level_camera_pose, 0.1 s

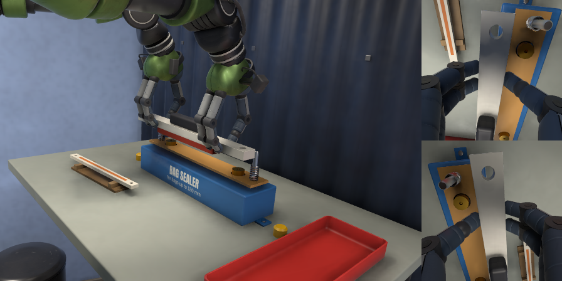R 34 171 618, -4 100 -3, -75 -5 -66, 23, tips 0 -19 145, 12 20 146, -12 20 146. L -100 171 769, -4 100 -4, 75 5 66, 23, tips 0 20 145, 12 -20 146, -12 -20 146. Base. Camera 313, 2 26 96, 100 -7 0
R509543405496600497425495434023t500500500i500500500m500500500 L475543442496600496575505566023t500500500i500500500m500500500 B500500500

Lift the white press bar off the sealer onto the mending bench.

R499550392496600497425495434008t500515494i500488496m500487496 L466550430496600496575505566008t500486494i500513496m500513496
